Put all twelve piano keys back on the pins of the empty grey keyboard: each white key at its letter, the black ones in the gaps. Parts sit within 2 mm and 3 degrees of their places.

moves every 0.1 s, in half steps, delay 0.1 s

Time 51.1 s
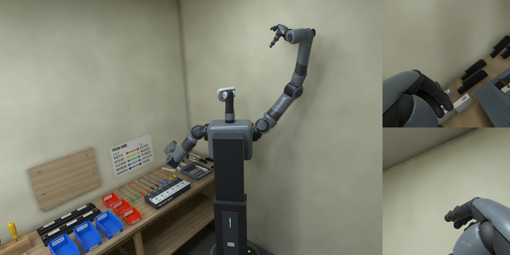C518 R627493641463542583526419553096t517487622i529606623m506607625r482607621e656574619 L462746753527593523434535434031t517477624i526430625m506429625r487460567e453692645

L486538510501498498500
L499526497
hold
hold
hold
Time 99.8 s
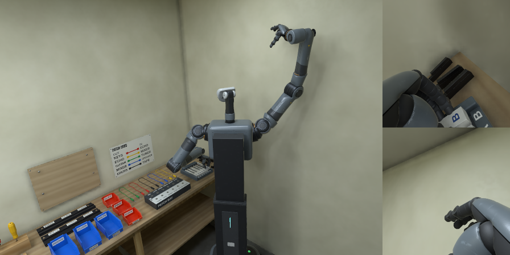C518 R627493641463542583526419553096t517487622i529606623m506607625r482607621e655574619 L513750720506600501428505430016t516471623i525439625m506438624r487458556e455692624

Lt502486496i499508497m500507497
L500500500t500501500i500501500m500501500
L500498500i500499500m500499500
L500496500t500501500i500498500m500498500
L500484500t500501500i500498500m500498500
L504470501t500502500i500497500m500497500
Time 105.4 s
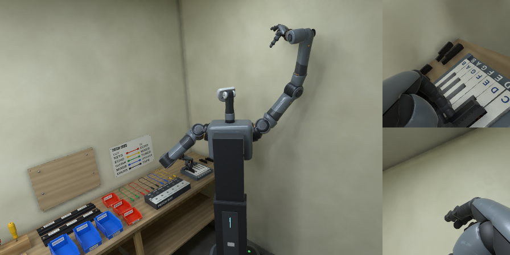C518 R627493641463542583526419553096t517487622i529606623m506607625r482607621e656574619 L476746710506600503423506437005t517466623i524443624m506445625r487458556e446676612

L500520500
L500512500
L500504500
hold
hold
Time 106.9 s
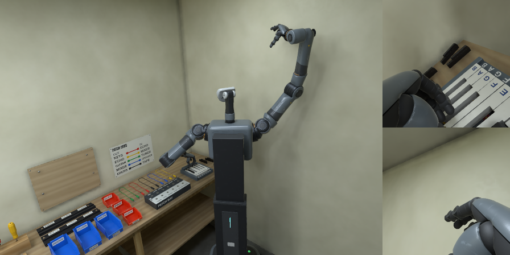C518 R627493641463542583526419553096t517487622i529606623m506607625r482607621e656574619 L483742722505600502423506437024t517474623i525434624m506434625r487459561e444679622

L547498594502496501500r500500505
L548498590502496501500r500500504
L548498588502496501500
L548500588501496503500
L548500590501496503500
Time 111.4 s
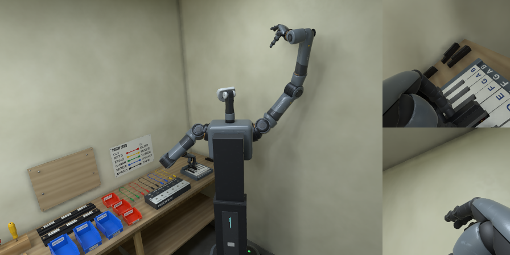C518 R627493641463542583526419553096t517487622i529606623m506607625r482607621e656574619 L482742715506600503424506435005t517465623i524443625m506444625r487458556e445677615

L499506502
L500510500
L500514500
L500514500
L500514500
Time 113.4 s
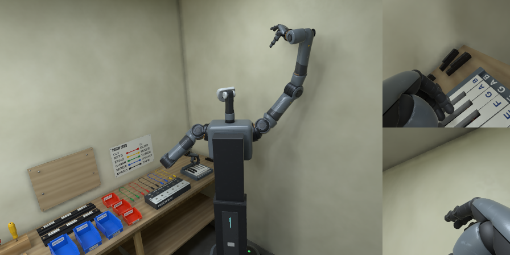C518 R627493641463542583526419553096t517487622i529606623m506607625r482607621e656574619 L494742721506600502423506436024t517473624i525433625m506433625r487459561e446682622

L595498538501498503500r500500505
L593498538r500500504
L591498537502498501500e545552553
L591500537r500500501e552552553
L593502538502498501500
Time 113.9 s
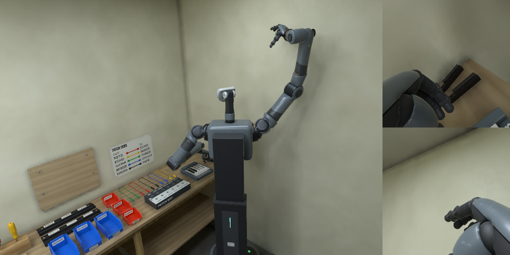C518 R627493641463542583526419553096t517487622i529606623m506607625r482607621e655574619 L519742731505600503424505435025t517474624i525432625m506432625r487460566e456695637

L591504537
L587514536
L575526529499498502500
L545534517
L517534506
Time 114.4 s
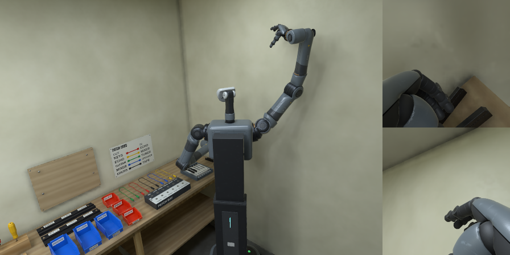C518 R628493641463542583526419553096t517487622i529606623m506607625r482607621e655574619 L540747739503600503425504434025t517474624i525432625m506432625r487460566e470703650

L502522501503500499500
hold
hold
hold
L500514500t500497500i500504500m500503500
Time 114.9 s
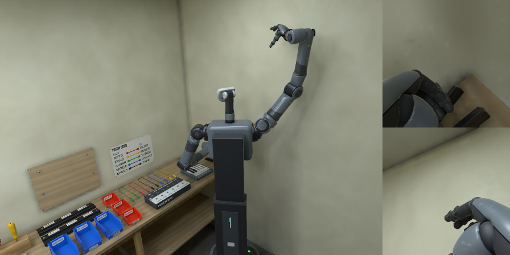C518 R627493641463542583526419553096t517487622i529606623m506607625r482607621e655574619 L540750740503600504425505434025t517474624i525432625m506432625r487460566e471704649

L498526499t500495500i499506500m500506500
L498528499
L498522499t500496500i499506500m500506500
L498514499t500496500i499506500m500506500
Lt500496500i499506500m500506500
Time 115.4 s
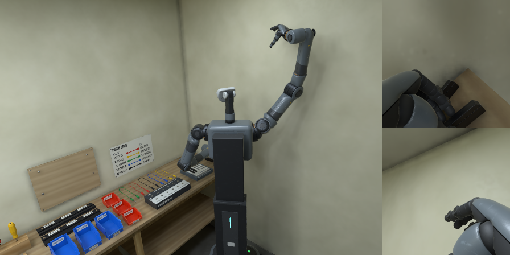C518 R627493641463542583526419553096t517487622i529606623m506607625r482607621e655574619 L540756739503600504425505434011t517468624i525440625m506440625r487460566e471704648

Lt500496500i499507500m500506500
L500496500t500501500i500502499m500506499
L500482500t501493498i500505498m500503498
L498464499t502485495i499507497m500505497r500500497
L494440498t502478493i499509497m500506496
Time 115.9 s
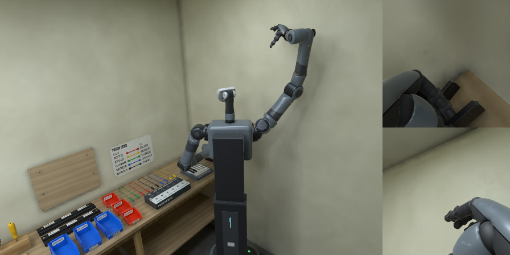C518 R627493641463542583526419553096t517487622i529606623m506607625r482607621e655574619 L540752739503600504425505434006t517467624i524444625m506445625r487460566e470704649

L485422495498502499500t502480493i499509496r500500497
L462424487i499511496m500508496r500500497
L437440479r500500497e456476473
L418464473498502499500r500500497e452472454
L409484469
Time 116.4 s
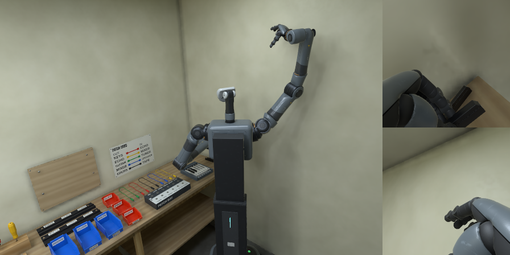C518 R627493641463542583526419553096t517487622i529606623m506607625r482607621e656574619 L527735735504600503425505435005t517465623i524444625m506444625r487460561e460698644

L405496468r500500497
L406500471499502497500
L406502471
L406504471r500499498
L410512472498500499500
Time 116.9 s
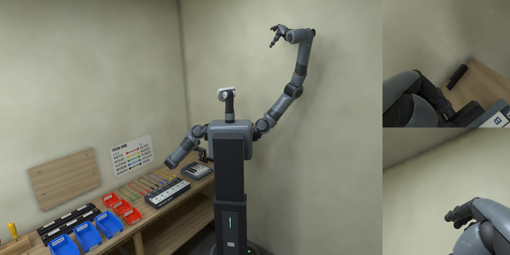C518 R627493641463542583526419553096t517487622i529606623m506607625r482607621e656574619 L501735727506600502424506435005t517465623i524444625m506444625r487459558e449686628

L422522476e487476462
L449532483r500498499e499492477
L475534492e503500491
L492522497e503502499
Le501502503
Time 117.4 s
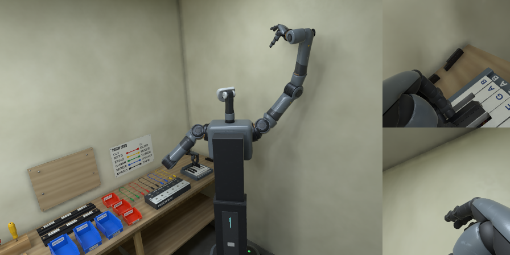C518 R627493641463542583526419553096t517487622i529606623m506607625r482607621e656574619 L489741723506600502424506435005t517465623i524444625m506444625r486457556e447683622

L500500500
hold
L498500499
L500506500499500502500
L500512500
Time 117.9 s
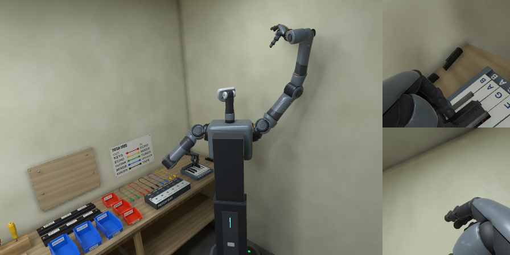C518 R627493641463542583526419553096t517487622i529606623m506607625r482607621e656574619 L489742723505600502424505435005t517465623i524444625m506444625r486457556e447684623

L500514500
L500516500
L500518500
L500522500
L500524500
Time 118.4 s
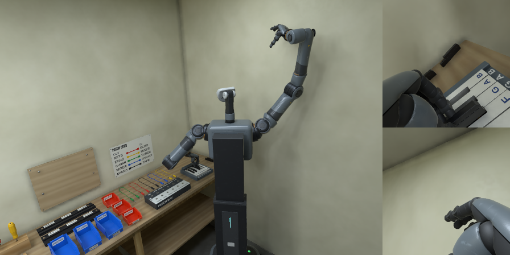C518 R627493641463542583526419553096t517487622i529606623m506607625r482607621e656574619 L489746723505600501424505435005t517465623i524444625m506444625r486457556e448685623

L500522500
hold
hold
hold
Lt501491497i500506498m500504498
L502498501t500501500i500501500m500501500
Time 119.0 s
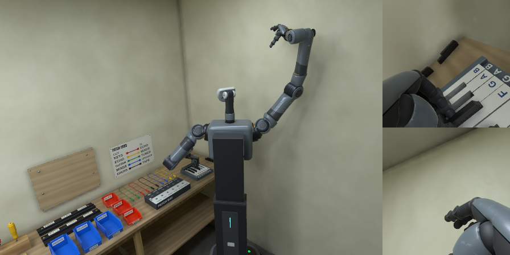C518 R627493641463542583526419553096t517487622i529606623m506607625r482607621e656574619 L489750723505600501424505435005t517466623i524444625m506444625r486457556e449686623

Li500499500m500499500
L501494503t500501500i500498500m500498500
L501480503t500501500i500497500m500497500
L504468506t500502500i500497500m500497500
L517468525t500508500i501490500m500491500r500502504
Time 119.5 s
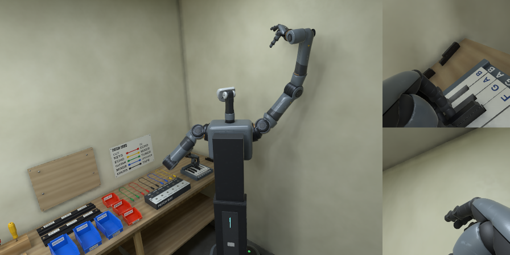C518 R627493641463542583526419553096t517487622i529606623m506607625r482607621e656574619 L490746723505600502424505435011t516468624i525440625m506441625r486457556e448685624

L533472551t500507500r500503506
L545482572499498502500t500504500i501494499r500502507
L551492580m500497500r500501506
L553498581502498501500r500500505e533532579
L553500581504498501500
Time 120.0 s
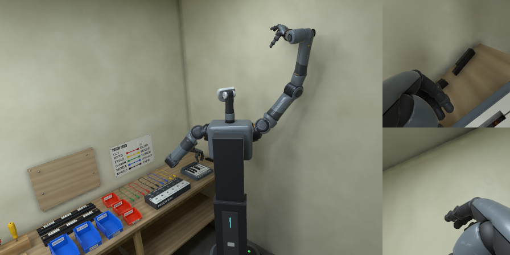C518 R627493641463542583526419553096t517487622i529606623m506607625r482607621e656574619 L501742742504600501425504434025t516474624i525433624m506433625r487460565e452691643

L554500579504496501500
L552498579
L553500581
L551504580502498501500
L549514574502496501500
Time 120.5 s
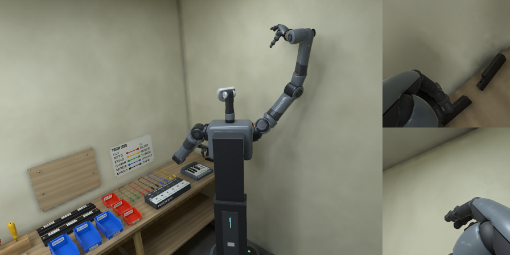C518 R627493641463542583526419553096t517487622i529606623m506607625r482607621e656574619 L516742764503600503426504433025t516474624i525432624m506432625r487460566e464695665

L542524563
L525532538
L508534513
L500524500
hold
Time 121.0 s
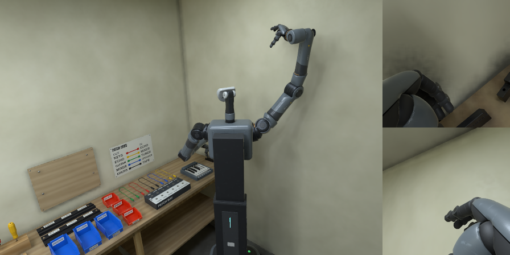C518 R628493641463542583526419553096t517487622i529606623m506607625r482607621e656574619 L522750773503600503427504432025t516474624i525432624m506432625r487460566e472696674

hold
hold
L498514499t500497500i500502500m500503500
L498526499502498501500t500495500i500504500m500506500
L499528497t500495500
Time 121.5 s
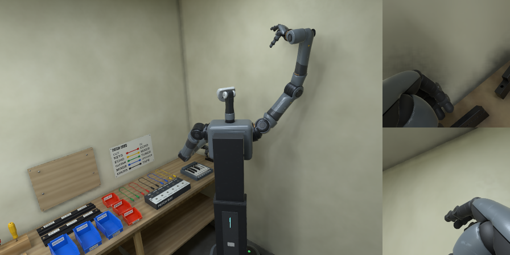C518 R627493641463542583526419553096t517487622i529606623m506607625r482607621e656574619 L521752773503600503427505432023t517473624i525433624m506434625r487460566e472696673

L498522499t500495500i500504500m500506500
L498512499t500495500i500504500m500506500
Lt500496500i500504500m500506500
Lt500496500i500504500m500506499
L502496501t501500500i500505500m500501499
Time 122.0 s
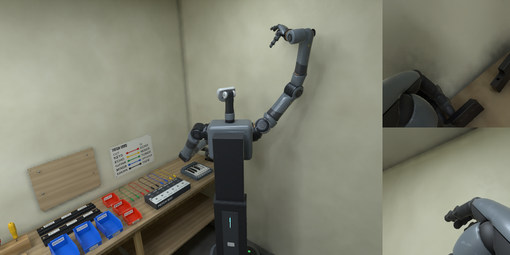C518 R627493641463542583526419553096t517487622i529606623m506607625r482607621e656574619 L521756773503600504427505431009t517466624i525439625m506442625r487460566e473697673

L500482500i500505500
L498464499t500495499i500501500m500503499
L496440494t501486496i500503498m500507498r500500498
L492422487500502500500t502480493i500505497m500509496r500500497
L478426465t502480493i499508497m500509496
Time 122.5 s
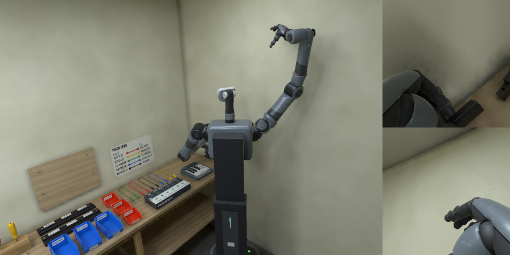C518 R627493641463542583526419553096t517487622i529606623m506607625r482607621e656574619 L521743772503600504427505432006t517465624i525441624m506444625r487460565e469695672

L465440442499502497500i499509497m500510495r500500497
L455464426497504497500t501482494r500500497e453496433
L450484418
L448496415498504499500r500500497
L448500415498504499500
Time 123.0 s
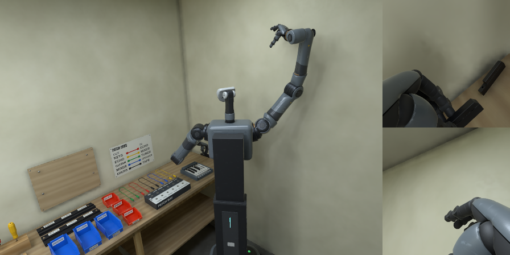C518 R627493641463542583526419553096t517487622i529606623m506607625r482607621e656574619 L509734752504600504425506434005t517464624i525441624m506444625r487460561e456693653

L449504413496504499500
L448506415r500499498
L451514420498502499500
L457524428498502499500
L470532452r500499499
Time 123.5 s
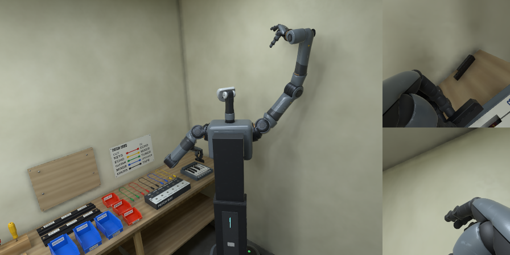C518 R627493641463542583526419553096t517487622i529606623m506607625r482607621e656574619 L496737730505600502424505435005t517464624i525441624m506444625r487459558e448687630

L486532478
L496522494
hold
hold
L501500498
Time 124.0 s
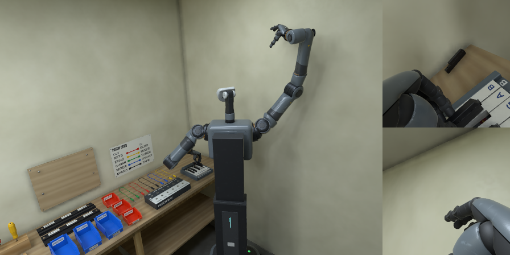C518 R627493641463542583526419553096t517487622i529606623m506607625r482607621e656574619 L494742727505600502424505436005t517464624i525441624m506444625r487458557e449686627

L501502498500502500500
L498506499498510499500e499502508
L498512499499516497500
L499516502
L499516502500504500500
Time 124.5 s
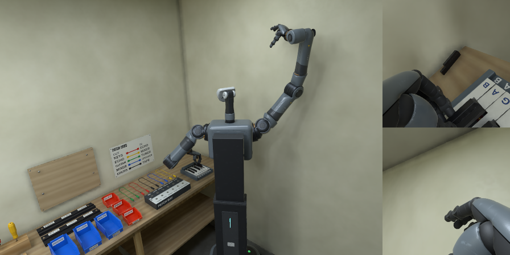C518 R627493641463542583526419553096t517487622i529606623m506607625r482607621e656574619 L494744727506600501419506442005t517464624i525441624m506444625r487458557e449687629

L500516500
L501516498
L501516498
L500516500
L500510500
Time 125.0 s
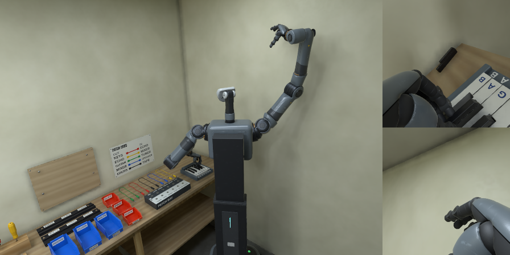C518 R627493641463542583526419553096t517487622i529606623m506607625r482607621e656574619 L494748727506600501419505442005t517464624i525441624m506444625r487458557e449688630

hold
L500500500
hold
Lt501487496i500506498m500508496
L500498500t500495499i500502500m500503499
Lt500501500i500499500m500499500
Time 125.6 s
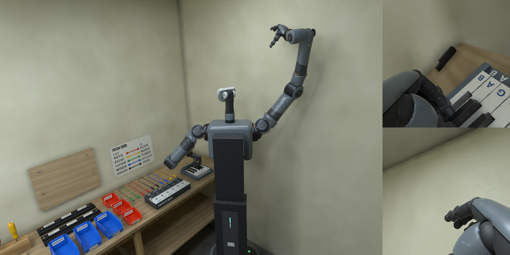C518 R627493641463542583526419553096t517487622i529606623m506607625r482607621e656574619 L494749727506600501419505442005t517465624i525441624m506444625r487458557e449688630

L501496503t500501500i500499500
L501494503t500501500i500498500m500498500
L502480501t500502500i500497500m500498500
L506468502t500505500i501494500m500493500r500501501
L532470513500496500500t500508500i501493500m500491500r500501505
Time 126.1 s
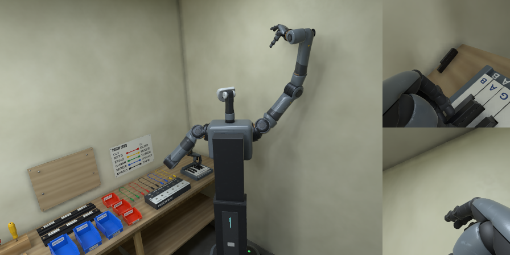C518 R627493641463542583526419553096t517487622i529606623m506607625r482607621e656574619 L494745728506600501419505442013t517468624i525437625m506440625r487458557e449687630

L561480527503490499500t500506500i500495500
L580488538503486497500r500501506
L590494541505484497500r500501505
L590498541505482497500r500501504
L590498539505480497500
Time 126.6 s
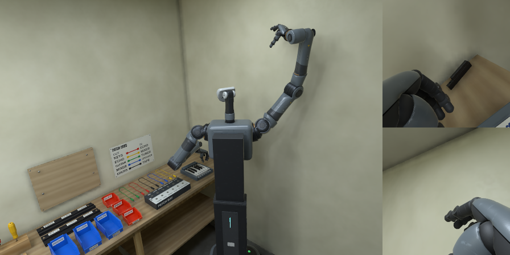C518 R627493641463542583526419553096t517487622i529606623m506607625r482607621e656574619 L515742737507600504427508432025t516474624i525432625m506433625r487460565e458696638

L588498538505480497500r500500501e576550526
L588500538507480498500
L588502540507480498500
L586504539505482497500
L581516536504484499500
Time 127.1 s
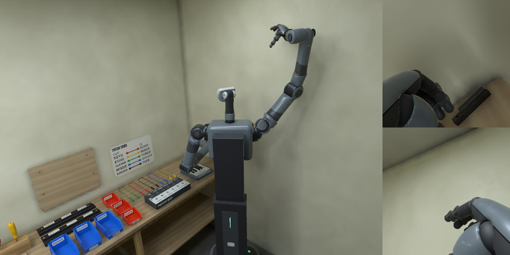C518 R627493641463542583526419553096t517487622i529606623m506607625r482607621e655574619 L537742747508599510440513421025t516474624i525432625m506433625r487460566e475706645

L569530532504488499500
L540536518503492499500
L513536504
L500524500
hold
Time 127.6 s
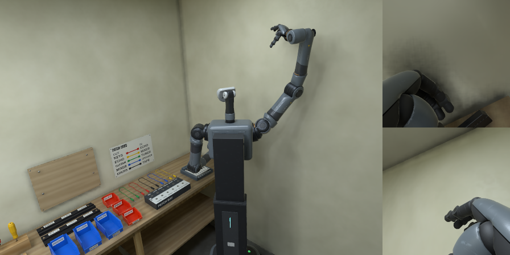C518 R627493641463542583526419553096t517487622i529606623m506607625r482607621e656574619 L549750753508599512446515417025t516474624i525432625m506433625r487460566e489710649

hold
hold
L498514499502500501500t500495500i500503500m500504500
L496526499t500493500i499505500m500506500
L497528497i499506500m500506500
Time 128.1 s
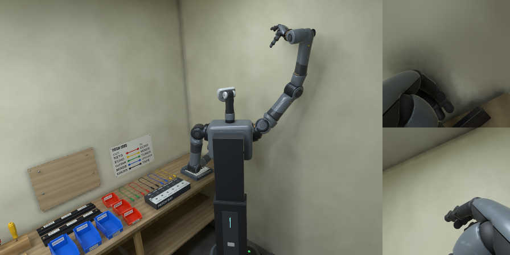C518 R628493641463542583526419553096t517487622i529606623m506607625r482607621e656574619 L549753753507599513446515417019t516471624i525435625m506436625r487460566e489710649

L498522499t500494500i499506500m500507500
L500514500t500494500i499506500m500506500
Lt500494499i499506499m500507499
Lt500499499m500502499
L498498499t501492497m500504497
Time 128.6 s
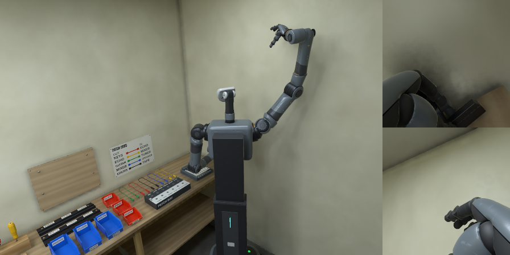C518 R627493641463542583526419553096t517487622i529606623m506607625r482607621e656574619 L549756752508599513446515417007t516466624i525442625m506443625r487460566e490710648

L498484499t502484495i500506498m500507497r500500497
L498462499t503479493i499508497m500509496
L494438498500502500500r500500497
L485420493499506502500i499509497r500500497
L461422485497508501500r500500497
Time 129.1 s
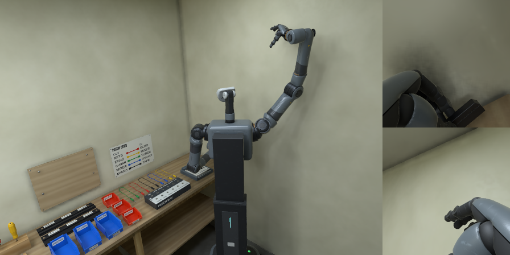C518 R627493641463542583526419553096t517487622i529606623m506607625r482607621e656574619 L547744752507599513445515418005t517464624i525442625m506443625r487460563e486709649

L437438475496512501500
L419464466496514501500r500500497
L409484463496516501500
L405496462496516501500e429468461
L405498462496516501500t502481493r500499498e433464461
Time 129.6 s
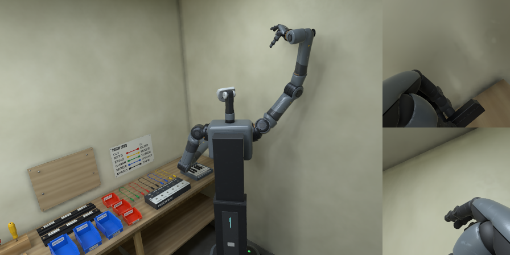C518 R627493641463542583526419553096t517487622i529606623m506607625r482607621e656574619 L529735744508599510435512425005t517464624i525442625m506443625r487460559e471704645

L407502462496516501500e435460461
L409504463496516501500e443458464
L412514466496514501500r500499499
L422524469496510501500
L448534480497506501500
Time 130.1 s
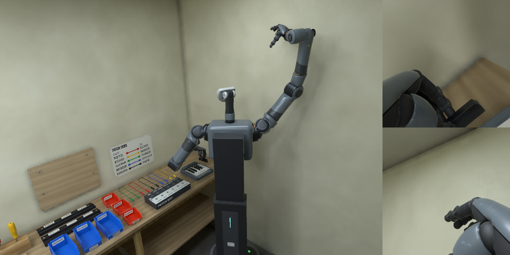C518 R627493641463542583526419553096t517487622i529606623m506607625r482607621e656574619 L504736734509599505425510434005t516464624i525442625m506443625r487458557e455694633

L473534491497504501500
L492522497
hold
hold
hold
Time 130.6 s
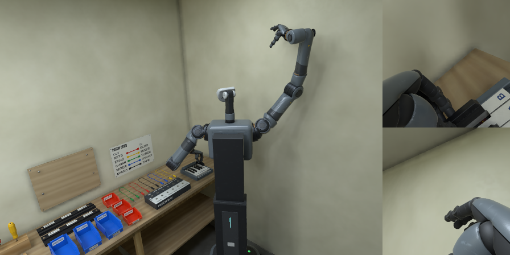C518 R628493641463542583526419553096t517487622i529606623m506607625r482607621e656574619 L499742732508600503424508436005t516464624i525442625m506443625r487458557e453691631

L499506497503502499500
L499512497505502497500
L498514499
L500514500
L500516500
